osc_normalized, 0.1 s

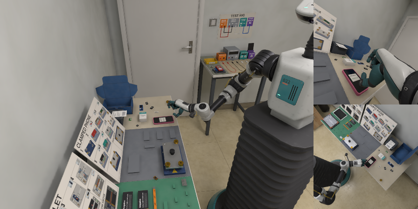R 318 -531 103, 47 -53 -71, 26 -68 68, 24, tips 17 20 107, 17 74 108, 6 44 74, -10 40 66, -21 39 59. Base. Camera 851 380 839, -36 -76 -54, -89 46 -4

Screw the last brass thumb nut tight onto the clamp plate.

[0.000, 0.000, 0.000, 0.000, 0.000, 0.000, 0.51, 0.000, 0.000, 0.000, 0.000, 0.000, 0.000, 0.000, 0.000, 0.000, 0.000, 0.000, 0.000, 0.000, 0.000, 0.000, 0.001, -0.002, -0.030]
